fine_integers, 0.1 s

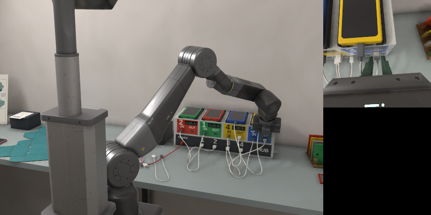R 657 -436 107, 54 0 -84, 1 -100 1, 20. Base. Camera -848 -440 641, 92 29 -27, 31 -95 1
65659,-43570,10704,30144,217,8795,1990,0,0,0

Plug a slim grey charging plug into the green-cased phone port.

63538,-44649,12556,30188,339,8779,1990,18,-4,2
